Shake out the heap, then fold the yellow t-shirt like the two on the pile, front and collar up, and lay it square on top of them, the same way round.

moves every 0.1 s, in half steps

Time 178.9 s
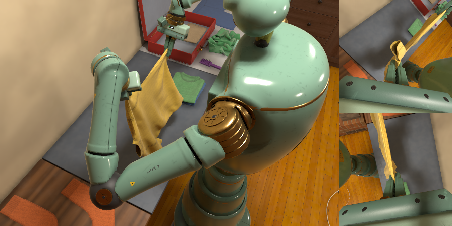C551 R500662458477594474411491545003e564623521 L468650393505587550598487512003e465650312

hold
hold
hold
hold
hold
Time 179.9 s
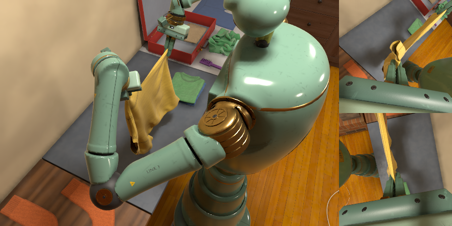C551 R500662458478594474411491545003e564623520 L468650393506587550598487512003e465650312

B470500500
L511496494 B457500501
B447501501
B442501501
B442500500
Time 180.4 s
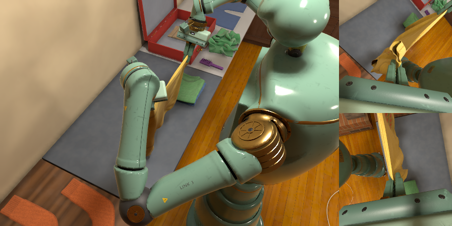C551 R521662447477594474411491545003e585623510 L490649382505587550598487512003e486650301

B445500500
B454500501
R498500501 B465500501
B480500500
hold
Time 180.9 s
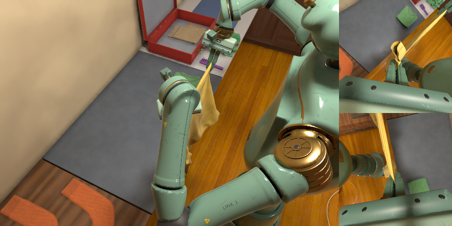C551 R541662437477594474411491545003e604623501 L509649372505587550598487512003e505651292

hold
hold
hold
hold
hold
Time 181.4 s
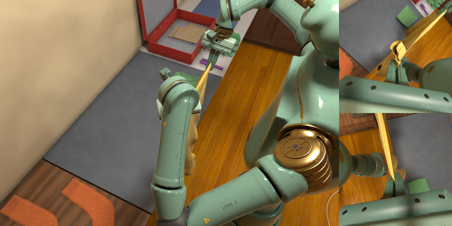C551 R540662437477594474411491545003e604623501 L509649373505587550598487512003e505650292

hold
hold
hold
R502502499 L502502499
R500512500e498512501 L502512499e498498488
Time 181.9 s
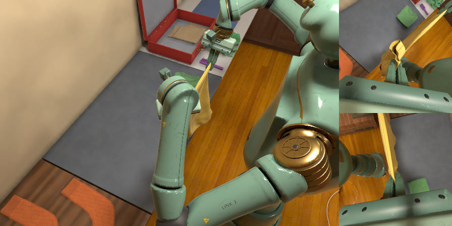C551 R540662437477594474411491545003e604623501 L508650373505587550598487512003e505651292

R500524500e499524503 L500524500e497502480
R500536500e497536503 L498536501e495512481
R500542500e497542503 L500542500e496522484
R500552500e495550504 L502552499e498532484
R500550500e495548504 L499550498e497534486
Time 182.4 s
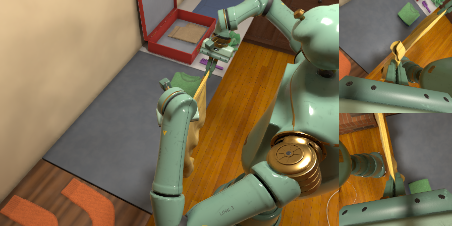C551 R539673437478594474411491545003e603633501 L508660373505587550598487512003e505655287

R500548500e496546506 L499546498e495536491
R500544500e496546506 L500544500499500498500e493536494
R502542499499500498500e495544504 L500544500e494534496
R503540501e495542504 L500540500e493532494
R500540500e496542506 L502540499e493534494
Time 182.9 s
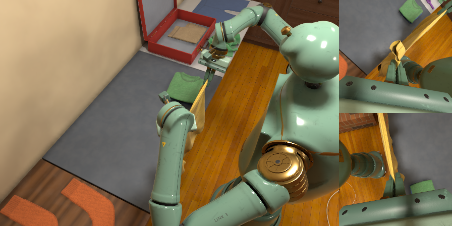C551 R539685437478594474411492545003e601645503 L508672373506587549598486513003e503664286

R500540500e494542507 L502540499e492534496
R500542500e494542507 L502540499e492536496
R502542499e494542507 L500540500e492536496
R502542499e494544507 L500542500e494536496
R500536500e494540507 L500538500e492532496
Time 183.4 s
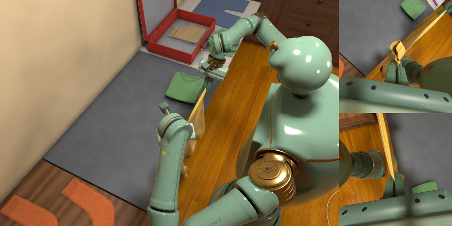C551 R539696437478594474411492545003e600656504 L508684373506587549598486513003e501674285

R500538500e494540507 L502538499e492534496
R502540499e494540507 L501538497e492534496
R502538499e494540507 L501538497e492532496
R502538499e494540507 L502538499e492532496
R502536499e494536507 L502536499e492530496
